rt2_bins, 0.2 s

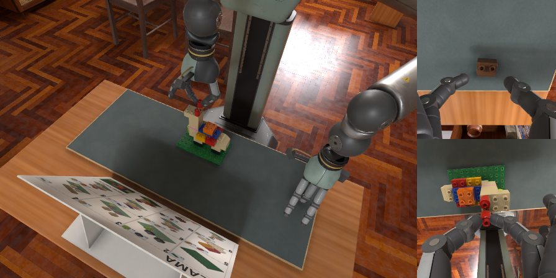R 483 10 202, 0 0 -100, -1 -100 0, 8, tips 0 -14 144, 23 78 145, 0 12 146, -23 80 145. L 517 367 64, 1 -1 -100, -100 8 -1, 46, tips 0 32 145, 23 -101 130, 0 -31 147, -23 -102 129. Base. Camera 922 233 688, -55 -23 -80, -45 89 5

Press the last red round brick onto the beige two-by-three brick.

0 128 128 121 128 128 128 255 128 128 128 128 128 128 128 128 128 128 128 128 128 128 128 128 128 128 162 128 128 128 128 128 128 128 128 128 128 128 128 128 128 128
